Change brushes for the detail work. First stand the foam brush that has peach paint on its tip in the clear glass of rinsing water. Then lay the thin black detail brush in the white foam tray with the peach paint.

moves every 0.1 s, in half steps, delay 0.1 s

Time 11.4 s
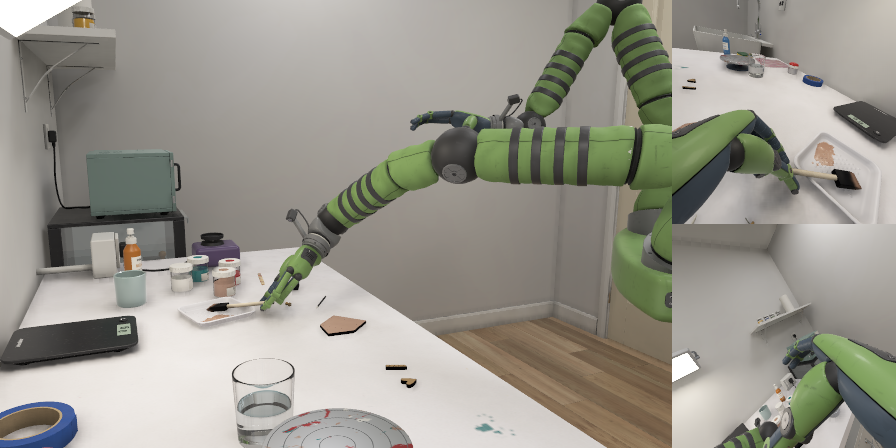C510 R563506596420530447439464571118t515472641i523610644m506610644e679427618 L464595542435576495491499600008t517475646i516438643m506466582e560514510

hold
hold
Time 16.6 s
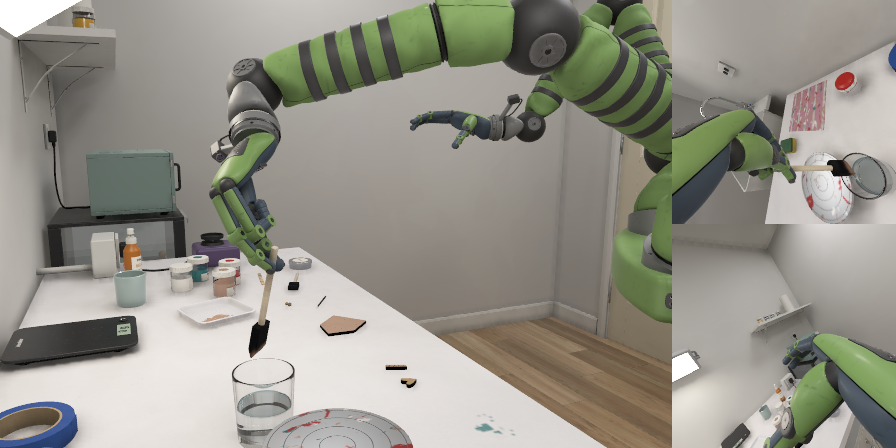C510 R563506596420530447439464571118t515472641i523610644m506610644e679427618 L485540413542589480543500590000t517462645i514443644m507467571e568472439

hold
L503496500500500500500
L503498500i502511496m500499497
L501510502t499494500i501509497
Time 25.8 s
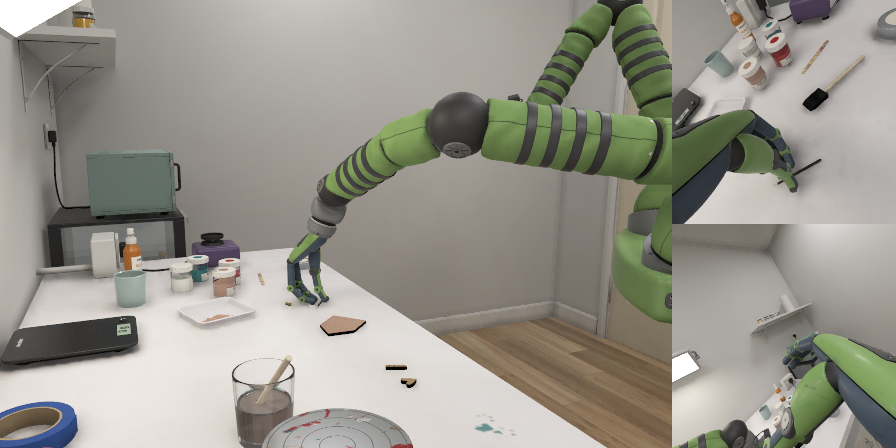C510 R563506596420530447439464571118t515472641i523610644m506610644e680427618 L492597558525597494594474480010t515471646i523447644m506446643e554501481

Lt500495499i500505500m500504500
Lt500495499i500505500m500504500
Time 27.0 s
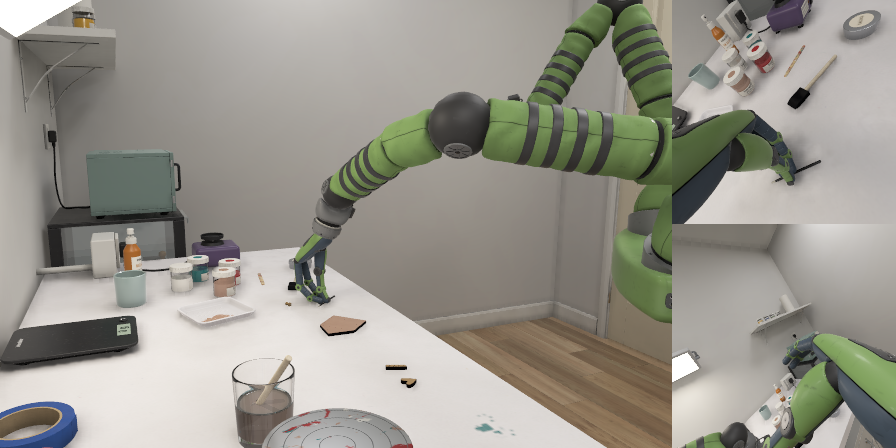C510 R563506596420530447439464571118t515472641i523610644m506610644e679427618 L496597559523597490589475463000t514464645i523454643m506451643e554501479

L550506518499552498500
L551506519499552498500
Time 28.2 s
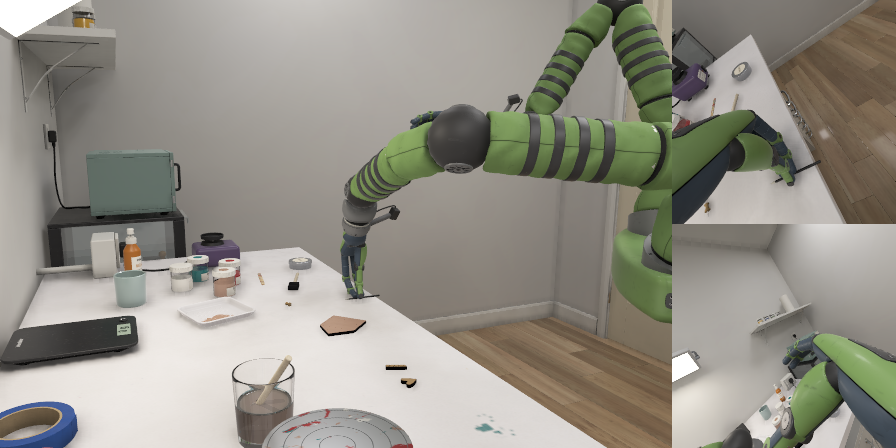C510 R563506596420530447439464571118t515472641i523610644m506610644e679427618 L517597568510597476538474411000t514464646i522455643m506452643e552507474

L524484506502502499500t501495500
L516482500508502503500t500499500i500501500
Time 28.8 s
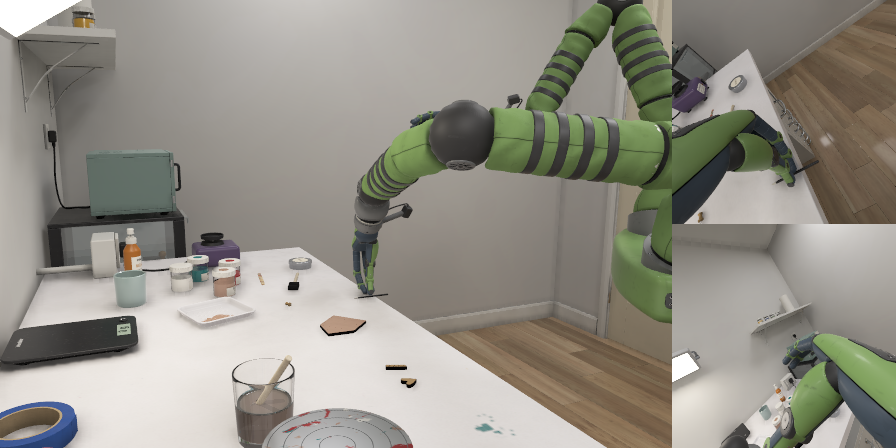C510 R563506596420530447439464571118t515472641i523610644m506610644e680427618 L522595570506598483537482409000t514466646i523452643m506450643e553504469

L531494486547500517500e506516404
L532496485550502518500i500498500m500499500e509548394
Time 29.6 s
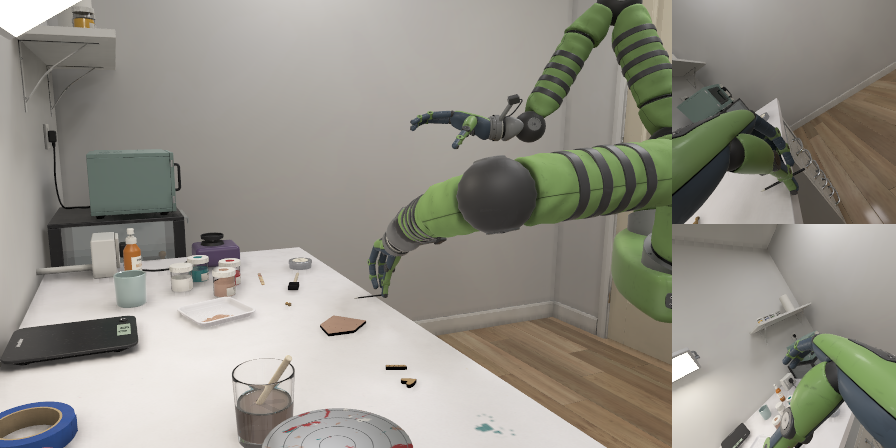C510 R563507596420530447439464571118t515472641i523610644m506610644e679427618 L530594569487594532534535413018t515475647i523443644m506442643e558527436

L513498494529500512500
L509498495
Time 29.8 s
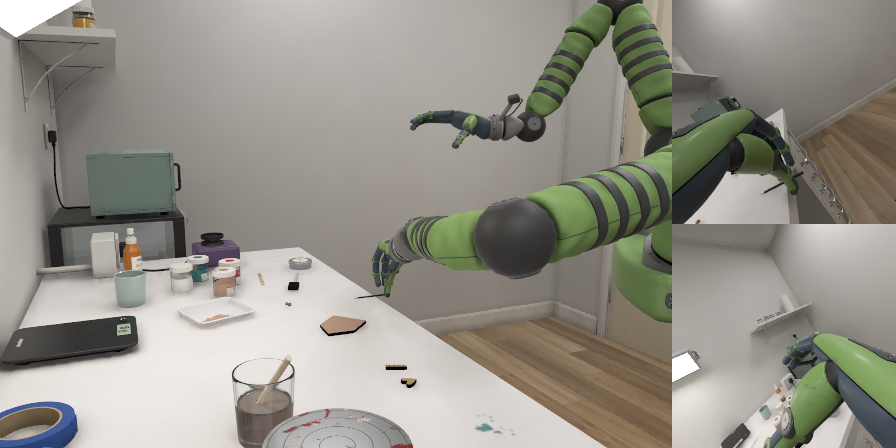C510 R563506596420530447439464571118t515472641i523610644m506610644e679427618 L531594568483589542533546417018t515475647i523443644m506442643e563540430

hold
hold
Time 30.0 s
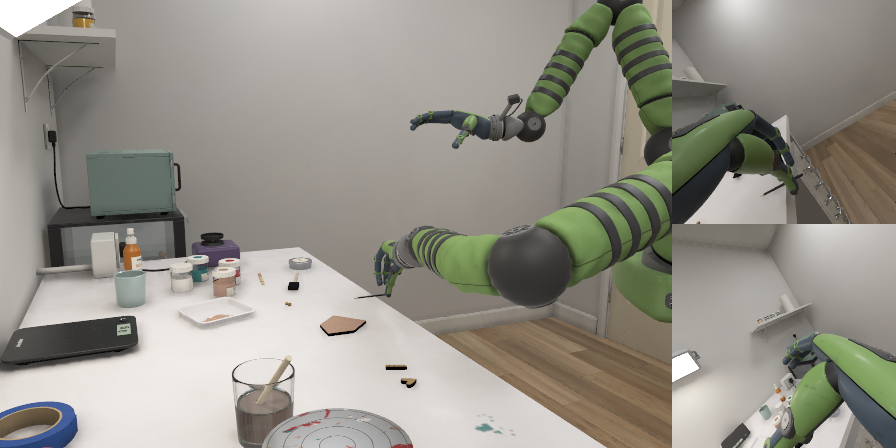C510 R563506596420530447439464571118t515472641i523610644m506610644e679427618 L532594568481586548531552420018t515475647i523443644m506442643e566547428

hold
hold
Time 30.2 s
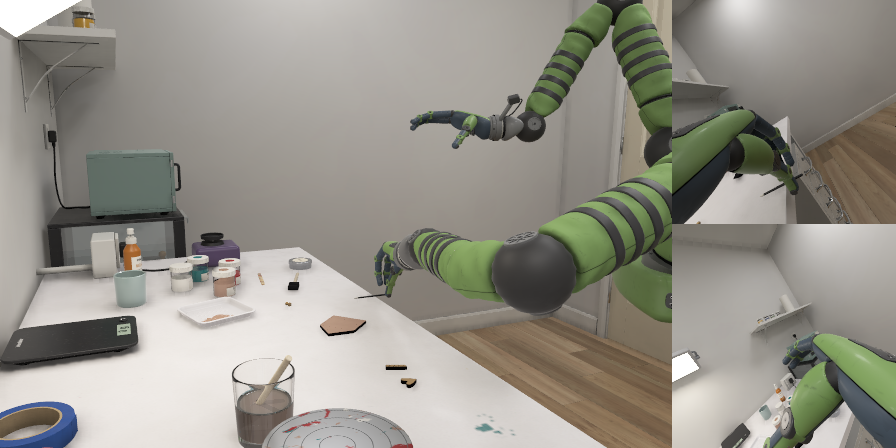C510 R563506596420530447439464571118t515472641i523610644m506610644e679427618 L532594568481585549531553421018t515475647i523443644m506442643e567548427

L497510508501502502500
L492522518501504502500
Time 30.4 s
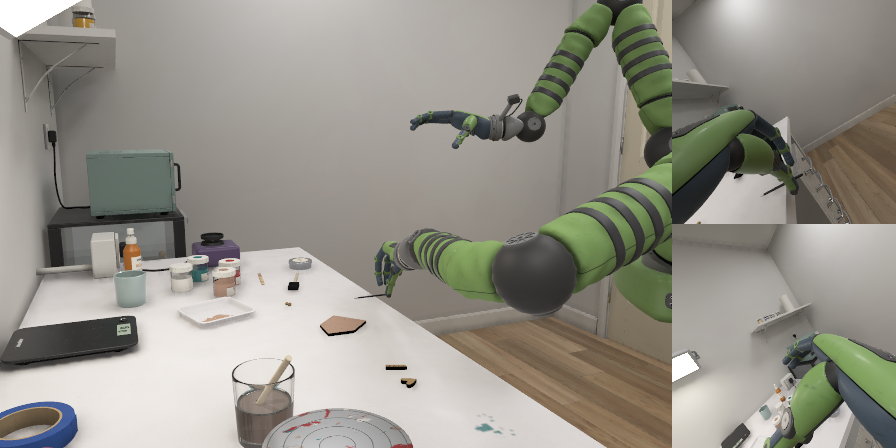C510 R563506596420530447439464571118t515472641i523610644m506610644e679427618 L532594568481585549531553421018t515475647i523443644m506442643e567548427

L490532522
L492532521
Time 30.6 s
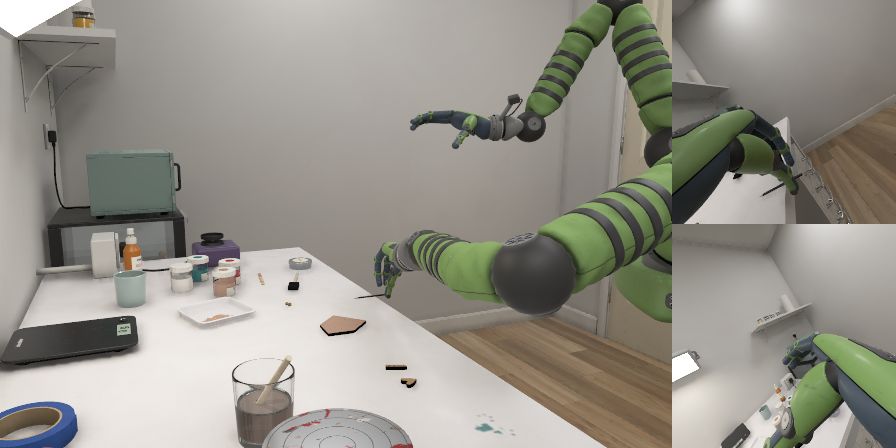C510 R563506596420530447439464571118t515472641i523610644m506610644e679427618 L531595569481585550530553421018t515475647i523443644m506442643e567549428

L496522514500502500500
L499512508
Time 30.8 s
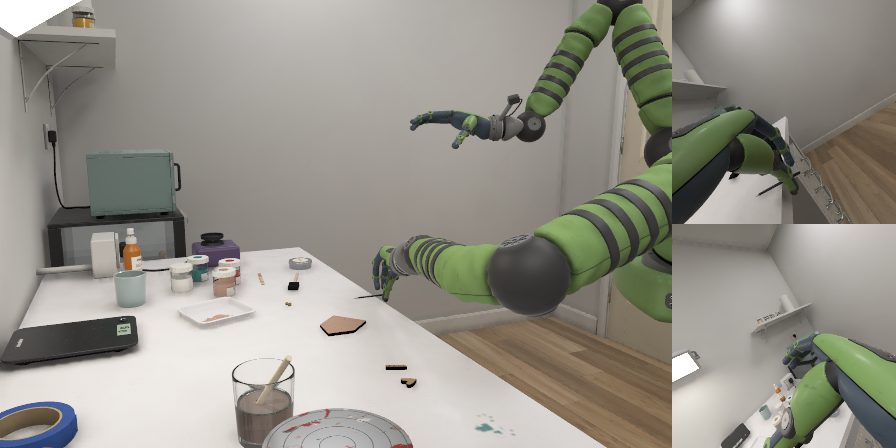C510 R563506596420530448439464571118t515472641i523610644m506610644e679427618 L530598571481585550529553421018t515475647i523443644m506442643e566550430

hold
Lt500498500i500502500m500502500
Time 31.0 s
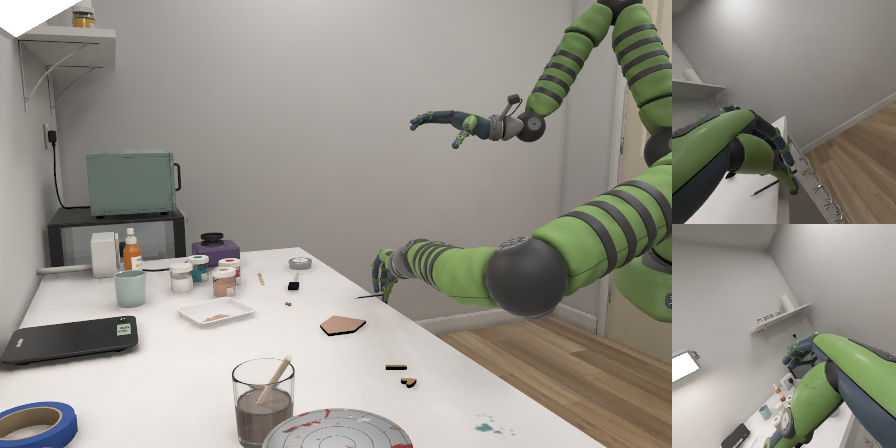C510 R563506596420530448439464571118t515472641i523610644m506610644e679427618 L530599572481585550529553420018t515475647i523443644m506442643e566550431

Lt500495499i500505500m500504500
Lm500504500
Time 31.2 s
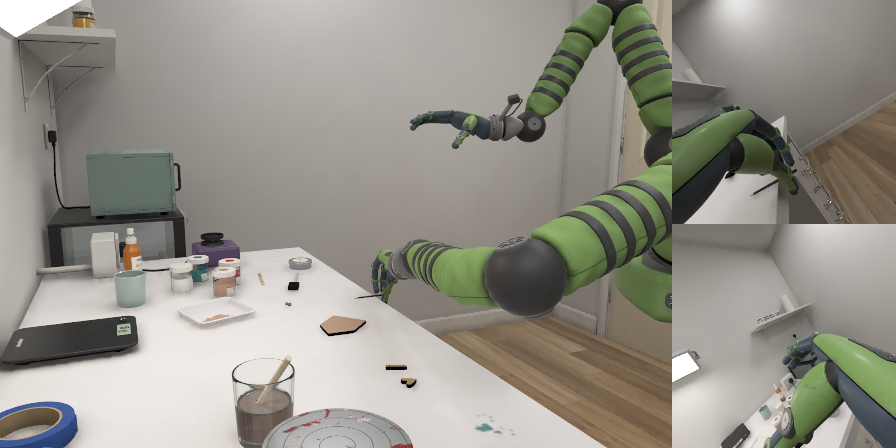C510 R563506596420530447439464571118t515472641i523610644m506610644e679427618 L530599572481585550529553420017t515475647i523443644m506443643e566550431

Lt500495499i500505500m500505500
Lt500495499i500505500m500505500
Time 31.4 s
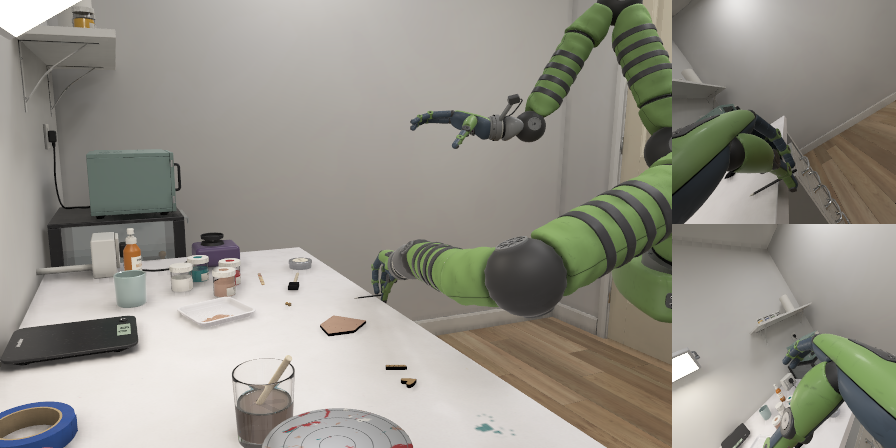C510 R563506596420530447439464571118t515472641i523610644m506610644e679427618 L530599572481585550529553420009t515470646i523447644m506446643e566550431

Lt500495499i500505500m500505500
Lt499500500i500501500m500501500
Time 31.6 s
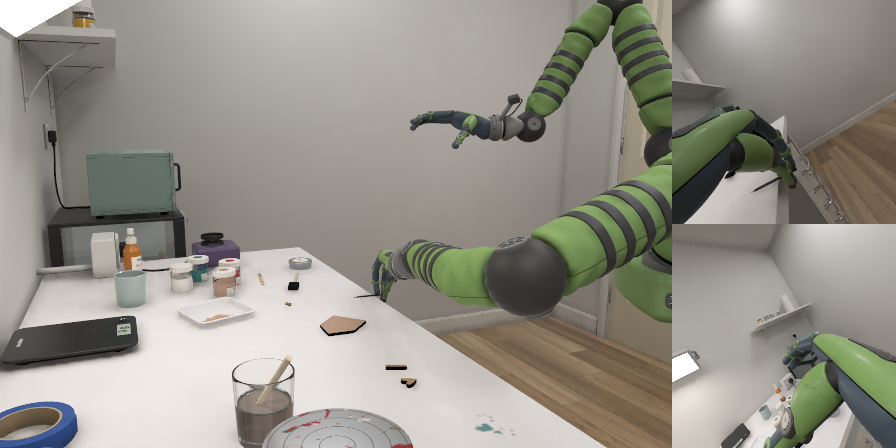C510 R563506596420530447439464571118t515472641i523610644m506610644e679427618 L530599572481585550529553420003t515467646i523449644m506448644e566550431

Lt500497500i499502498
Lt500493499i499505497m500502498
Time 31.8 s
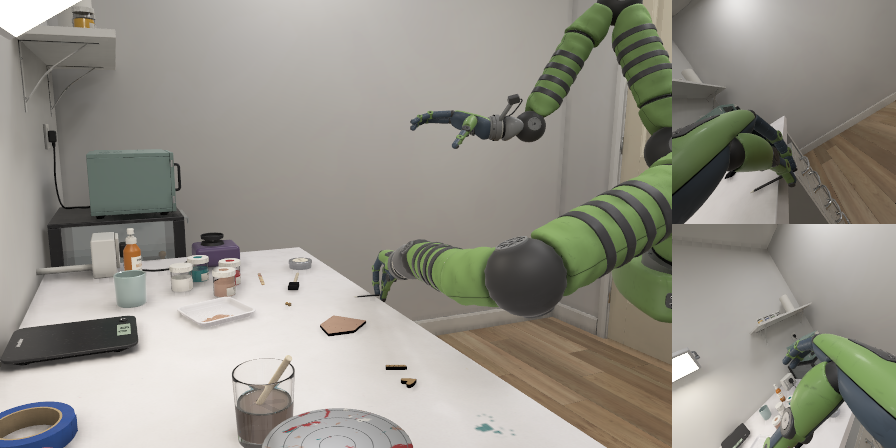C510 R563506596420530447439464571118t515472641i523610644m506610644e679427618 L530599572481585550529553420002t515466646i524450645m506449644e566550431

Lt501489499i499506497m500503498
Li499505498
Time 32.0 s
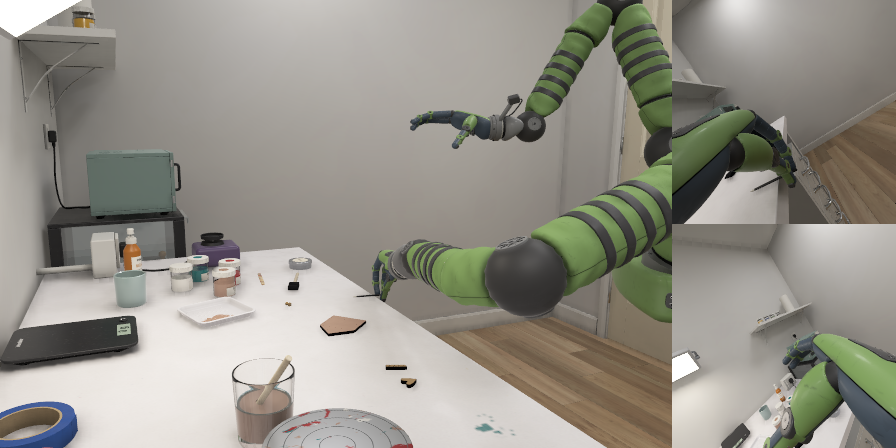C510 R563506596420530447439464571118t515472641i523610644m506610644e679427618 L530599572481585550529553420002t515466646i523450643m506449644e566550431

Li498506498m500505498
hold
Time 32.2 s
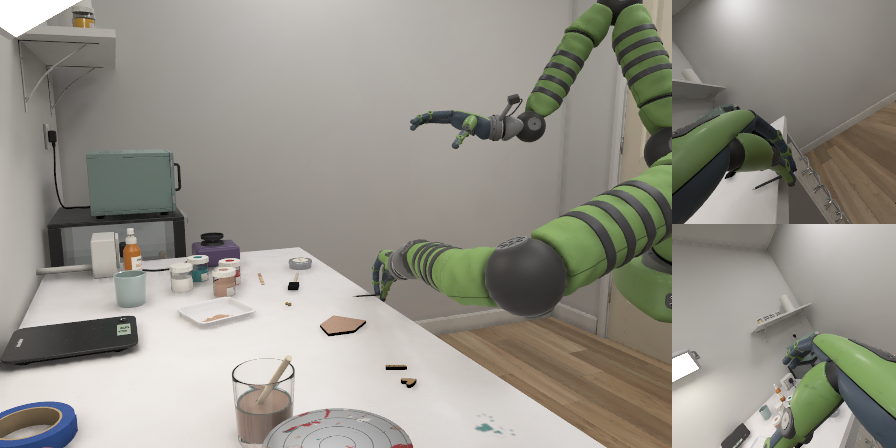C510 R563506596420530447439464571118t515472641i523610644m506610644e679427618 L530599572481585550529553420000t515465646i523450643m506449644e566550431

hold
L496478498
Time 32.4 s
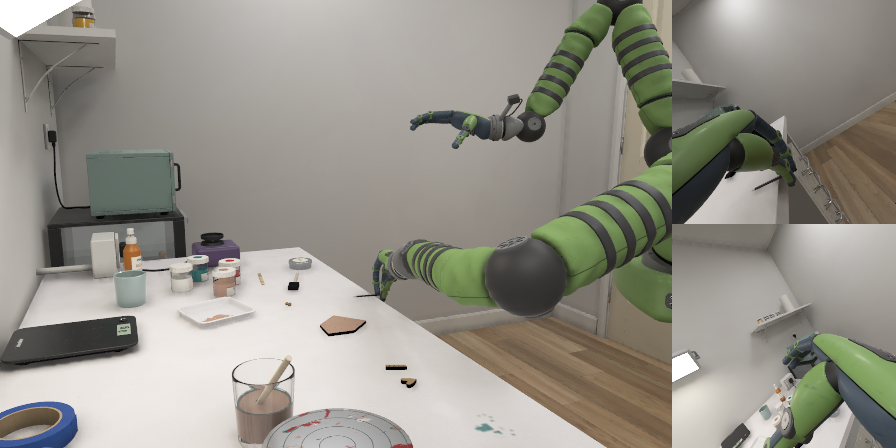C510 R563506596420530447439464571118t515472641i523610644m506610644e679427618 L530599572481585550529553420000t515465646i523450644m507449644e566550431

L485458495500498500500
L458436486499490496500e483446496
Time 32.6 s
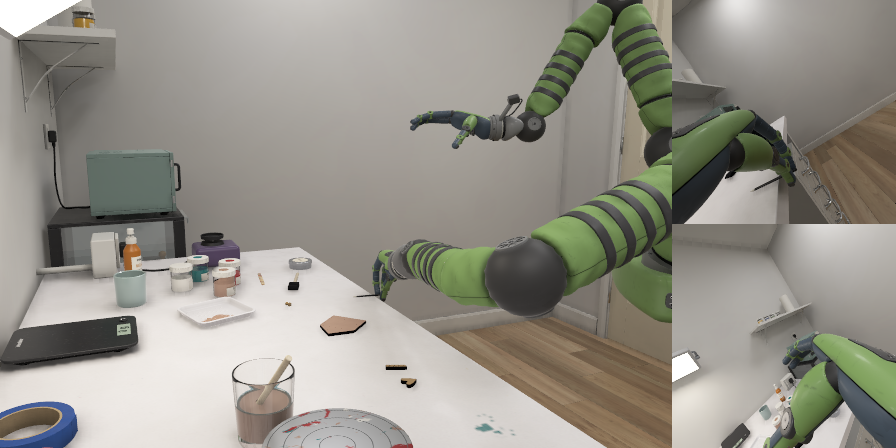C510 R563506596420530447439464571118t515472641i523610644m506610644e679427618 L530599572481585550529553420000t515465646i523450644m507449644e566550431

L431432478496482493500e482438497
L400444471495470488500
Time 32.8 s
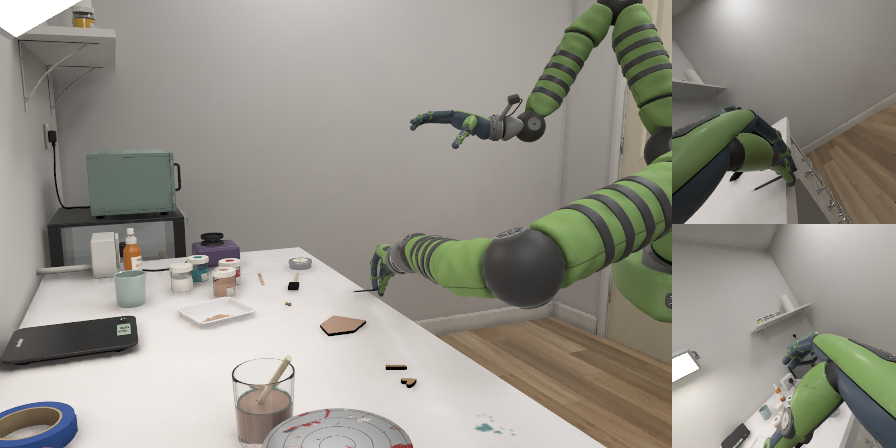C510 R563506596420530447439464571118t515472641i523610644m506610644e679427618 L528595571481585550530553421000t515465646i523450644m507449644e565546431

L379458468492460485500
L366472465491454484500e481464524
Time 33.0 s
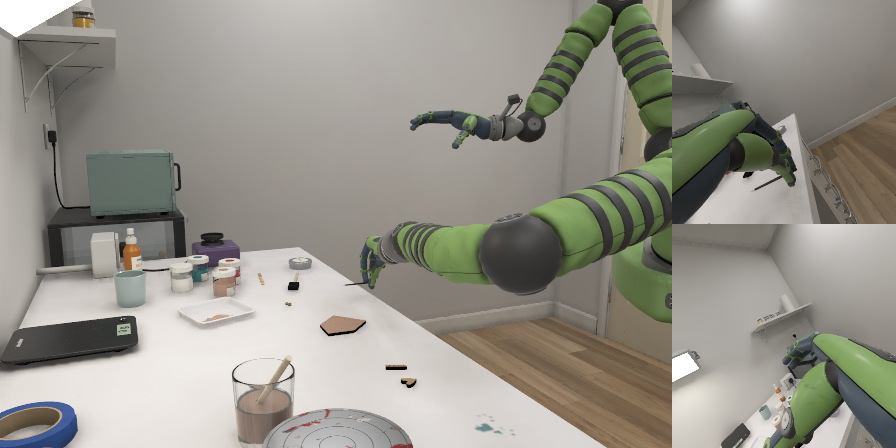C510 R563506596420530447439464571118t515472641i523610644m506610644e679427618 L521590569480586547537551422000t515465646i523450644m507449644e563541431

L359478464490452482500e479468534
L358480462490450482500e479470540
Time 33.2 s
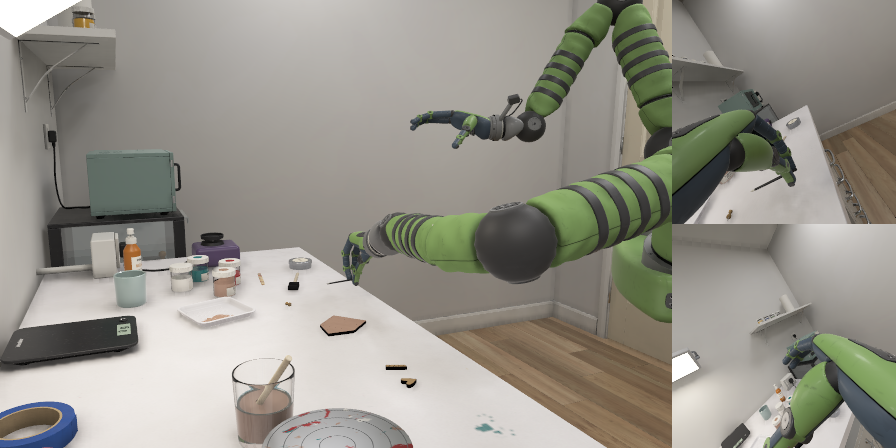C510 R563506596420530448439464571118t515472641i523610644m506610644e679427618 L510588566479588543548548426000t515465646i523450644m507449644e562538432

L357480461490450482500e479468545
L358480462490450482500e476466555
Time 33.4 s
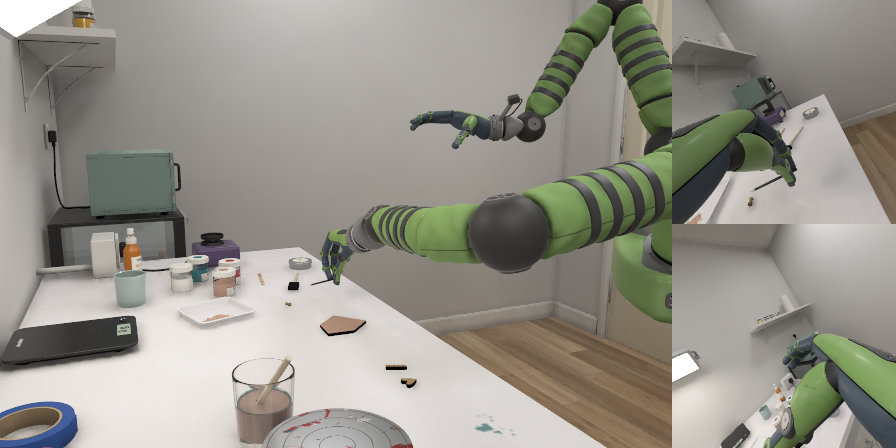C510 R563506596420530448440464571118t515472641i523610644m506610644e679427618 L499587562479590538560543432000t515465646i523450644m507449644e560535435

L358480462490450482500e474464568
L358482462490450482500e477466574
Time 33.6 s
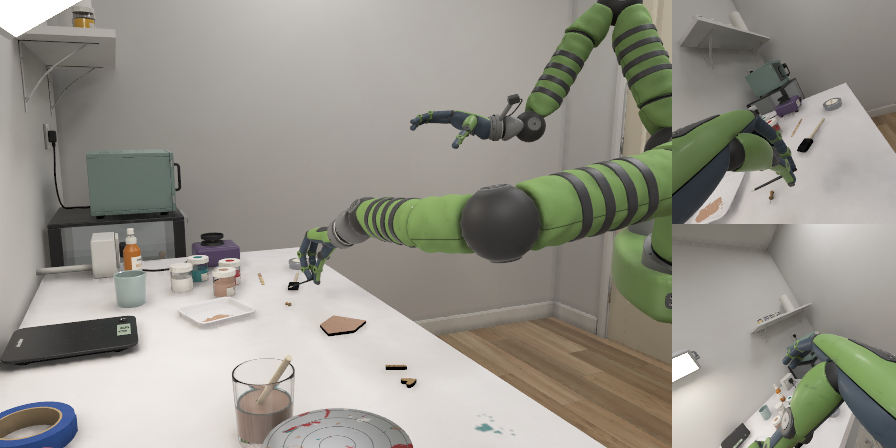C510 R563506596420530448439464571118t515472641i523610644m506610644e679427618 L488585559479592533570538440000t515465646i523450644m507449644e558533438

L355480462490450485500e476466588
L355486462490450485500e478474602
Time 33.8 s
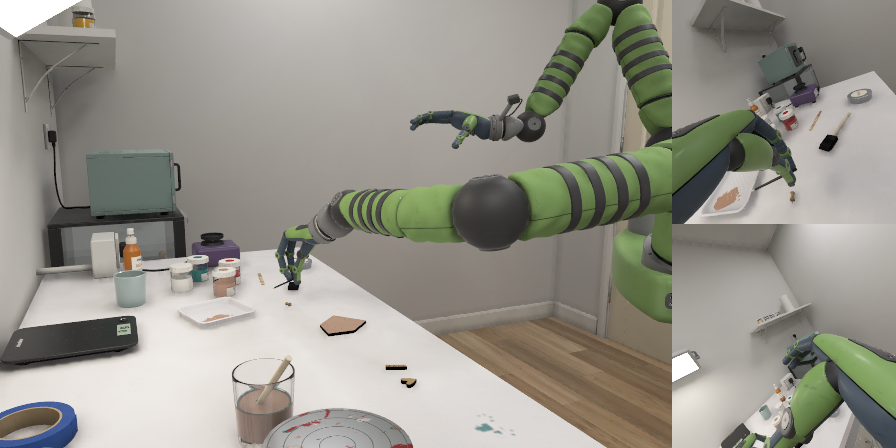C510 R563506596420530448440464571118t515472641i523610644m506610644e679427618 L477584556480594527580532449000t515465646i523450644m507449644e556530444

L355494462490452485500e482482616
L366506465490456485500e488496630
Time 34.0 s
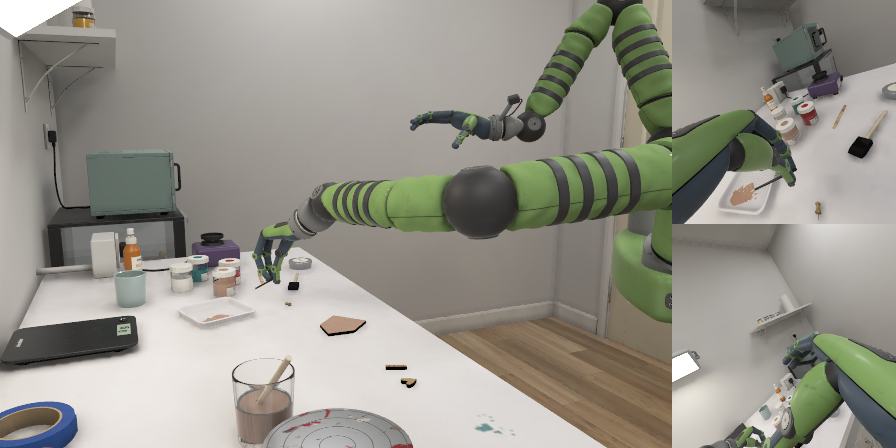C510 R563506596420530448439464571118t515472641i523610644m506610644e679427618 L465583552481596522587527459000t515465646i523450644m507449644e554527451

L380516469492462488500e494502636
L408522474495470491500
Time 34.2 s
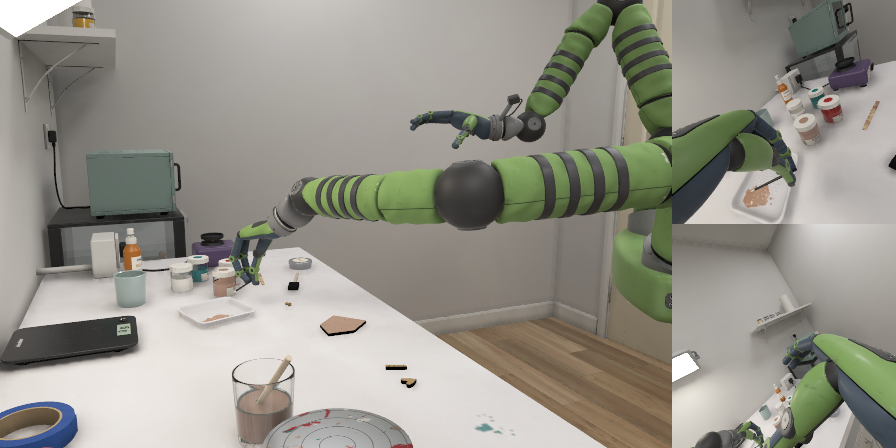C510 R563506596420530448440464571118t515472641i523610644m506610644e679427618 L454583549483597518593522470000t515465646i523450644m507449644e553526460

L435520480495480494500
L463514488497488497500
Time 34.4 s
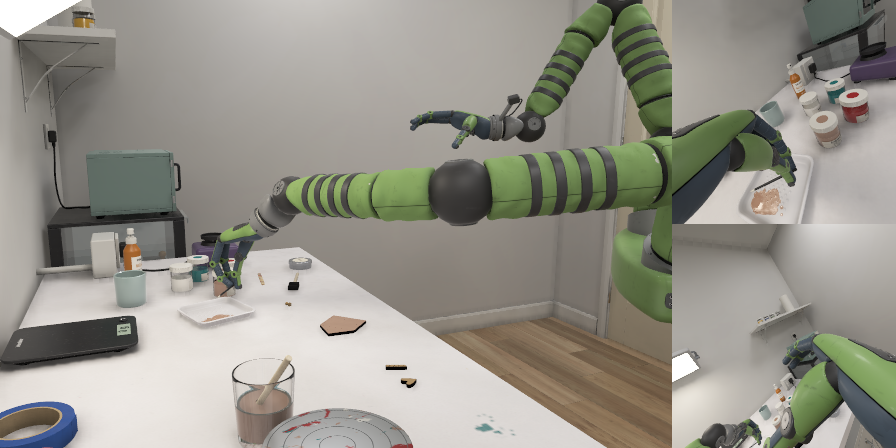C510 R563506596420530448440464571118t515472641i523610644m506610644e679427618 L445585546485598514596518478000t515465646i523450644m507449644e552526470

hold
hold
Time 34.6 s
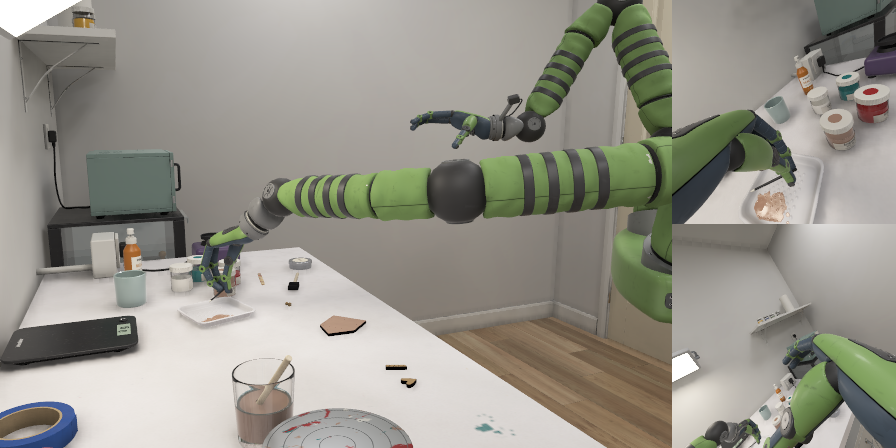C510 R563506596420530448440464571118t515472641i523610644m506610644e680427618 L442587545486598513597516482000t515465646i523450644m507449644e553527477

Lt502490500m499504498
hold
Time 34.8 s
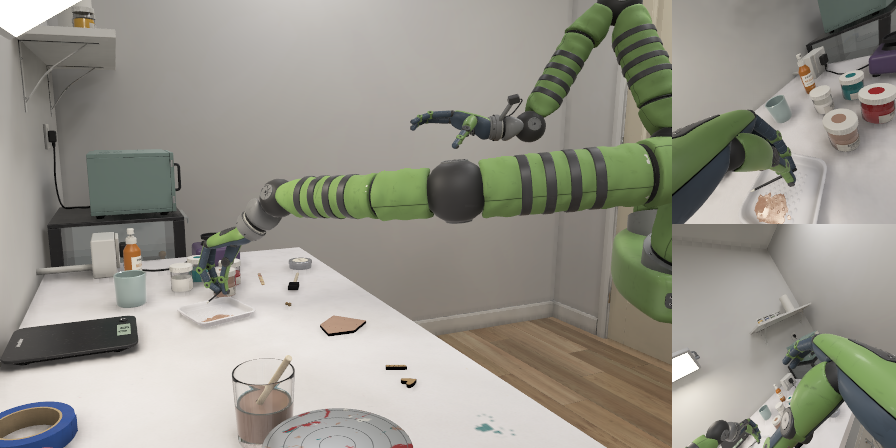C510 R563506596420530447439464571118t515472641i523610644m506610644e680427618 L441587545486598513597516483000t515465646i523450644m507449644e553527478

hold
L503512500498502501500
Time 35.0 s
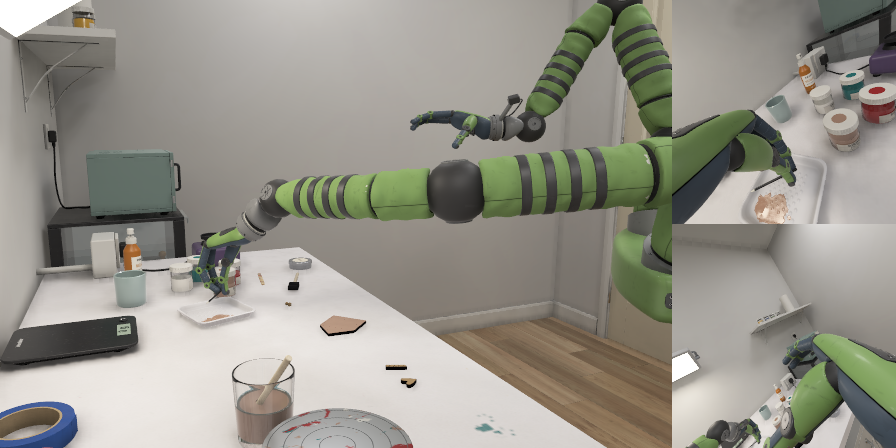C510 R563506596420530447439464571118t515472641i523610644m506610644e680427618 L441587545486598513597516483000t515465646i523450644m506449644e553527478

L503526500500504503500
L503534500
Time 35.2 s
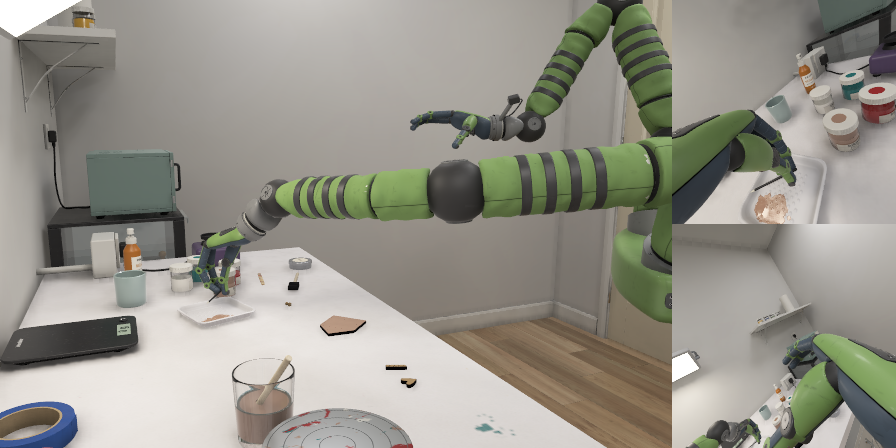C510 R563506596420530447439464571118t515472641i523610644m506610644e680427618 L441587545485598513597517483000t515465646i523450644m506449644e553527478

L502534499501504502500
L502528499
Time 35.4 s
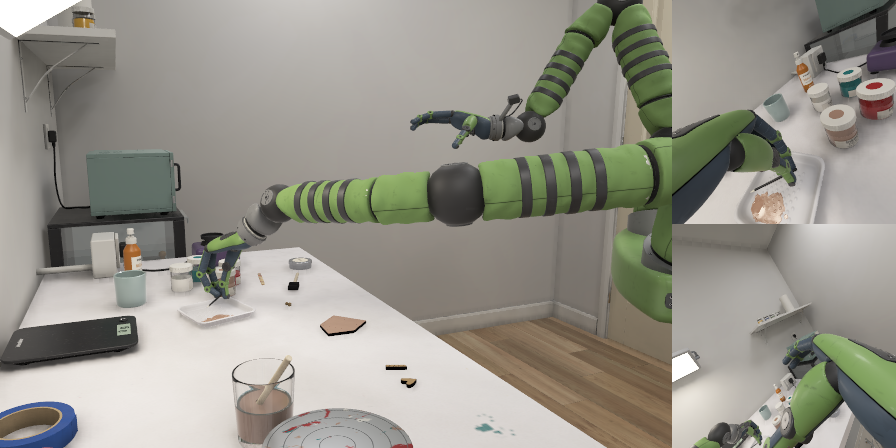C510 R563506596420530447439464571118t515472641i523610644m506610644e680427618 L441590545485598513597517482000t515465646i523450644m506449644e553529479

L502524499500502500500
L503516500
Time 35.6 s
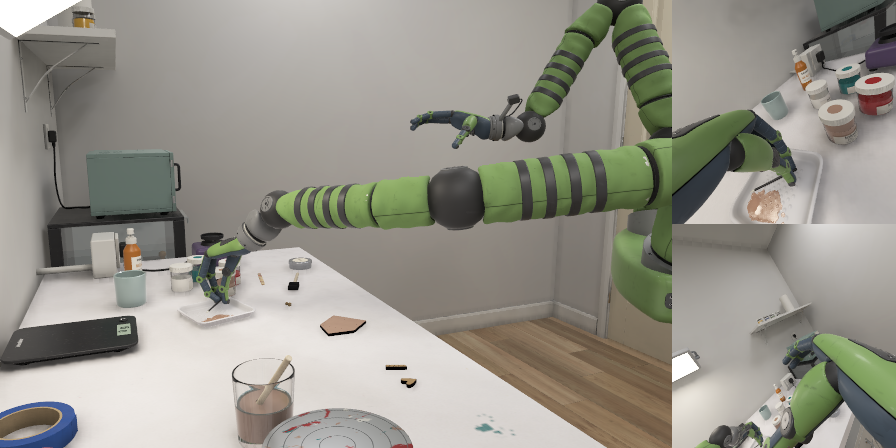C510 R563506596420530447439464571118t515472641i523610644m506610644e680427618 L440593545485598513597517481000t515465646i523450644m506449644e553530479

hold
hold
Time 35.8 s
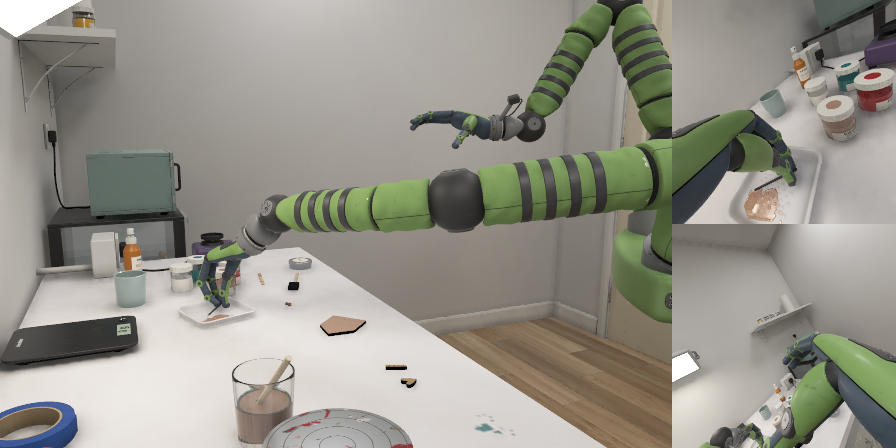C510 R563506596420530447439464571118t515472641i523610644m506610644e680427618 L440595545485598513597517481000t515465646i523450644m506449644e553531480

hold
hold
